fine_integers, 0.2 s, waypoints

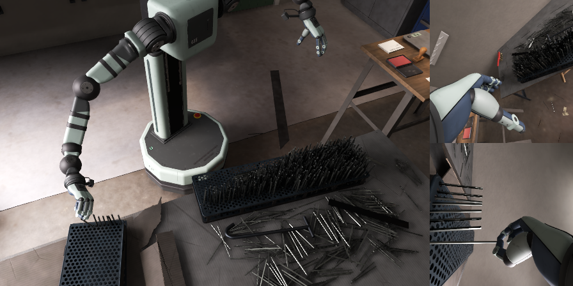R 361 -770 168, 55 -67 -50, 80 25 54, 0, tips 14 35 88, 15 45 93, 5 37 56, -8 35 50. L 504 220 409, 0 0 -100, -100 0 0, 81, tips 13 10 103, 18 -89 104, 3 -89 105, -11 -90 102. Base. Camera 987 -880 1161, -42 49 -76, 73 68 4
36109,-76994,16758,14763,14948,-1207,0,1412,3465,8833,1546,4509,9340,546,3748,5571,-848,3489,4987,50405,22012,40912,22210,-22210,-39,8060,1261,1029,10332,1773,-8900,10427,338,-8949,10526,-1055,-9013,10209,0,0,0

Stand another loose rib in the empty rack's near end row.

35962,-76897,16830,14732,14813,-1228,0,1471,3517,8926,1636,4080,9026,544,3752,5566,-846,3492,4979,50404,22025,40912,22210,-22210,-16,8060,1261,1029,10332,1773,-8900,10427,337,-8949,10526,-1055,-9013,10209,-6,-23,1
